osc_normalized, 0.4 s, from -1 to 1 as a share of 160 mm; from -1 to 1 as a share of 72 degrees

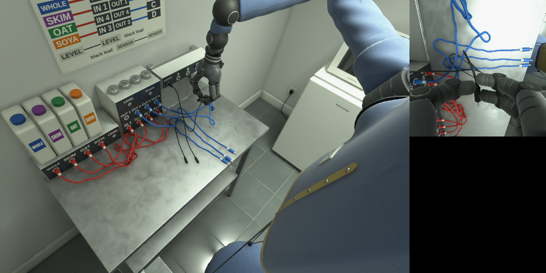R 645 -255 222, 2 15 -99, -99 14 0, 2, tips 0 -14 158, 15 6 160, -15 14 160. Base. Camera 244 391 898, 31 -55 -77, -80 -59 10

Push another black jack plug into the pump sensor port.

[0.253, 0.201, 0.019, -0.008, 0.004, -0.438, 1.00, 0.000, 0.000, 0.000, 0.000, 0.000, 0.000, 0.000, 0.000, 0.000, 0.000, 0.000, 0.000]
